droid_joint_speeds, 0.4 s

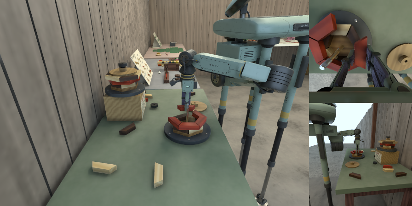R joints -92 102 65 138 64 97 -31, 498 96 107, 0 0 -100, -34 -94 0, 29. Torso joints 607. Base. Camera 882 896 531, -24 -88 -42, -96 28 -4

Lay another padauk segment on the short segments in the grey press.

[0.00, -0.05, 0.13, 0.06, 0.13, -0.06, -0.01, 0.82, 0.000, 0.000, 0.000, 0.000]
